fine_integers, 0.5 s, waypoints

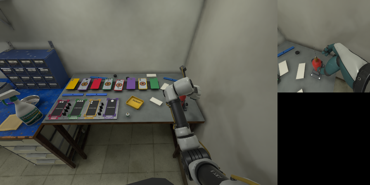R 541 -437 173, 53 -8 -84, -16 -99 -1, 53, tips 15 13 124, 24 81 125, 6 81 125, -10 40 66, -22 39 60. Base. Head -13 42. Camera 83 -23 682, 71 -16 -69, -22 -98 0
54053,-43668,17290,29712,-2478,8737,5341,1518,1299,12396,2355,8141,12520,599,8138,12482,-1005,4006,6643,-2155,3933,5995,0,0,0,-2219,7330

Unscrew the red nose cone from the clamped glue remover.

56432,-43673,13591,26305,-10497,7757,5341,1529,1268,12399,2327,8149,12492,596,8153,12486,-1008,4010,6651,-2131,3932,6002,1,-1,5,-2213,7330
